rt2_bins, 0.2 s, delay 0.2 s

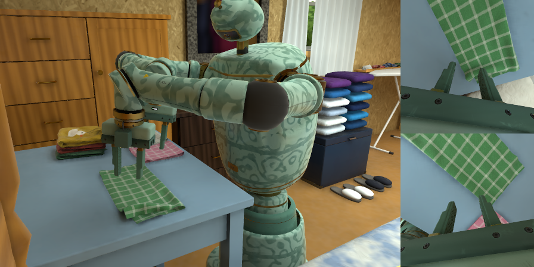R 449 -13 912, 19 6 -98, 78 -61 11, 43. L 572 140 911, 7 -7 -100, -78 62 -10, 43. Base. Camera 749 785 1204, -48 -83 -30, -86 50 -1

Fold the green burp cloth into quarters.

0 131 139 129 130 133 99 149 135 116 129 130 133 100 149 128 128 128
